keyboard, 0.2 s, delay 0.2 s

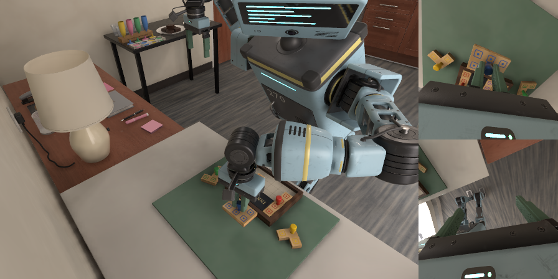R -60 378 1028, 0 100 0, -54 0 84, 110. L 56 605 463, 0 100 0, -78 0 62, 17. Base. Camera 714, -3 63 78, 100 5 0

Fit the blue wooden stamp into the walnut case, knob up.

L> d23 f1 w30 q19 x16
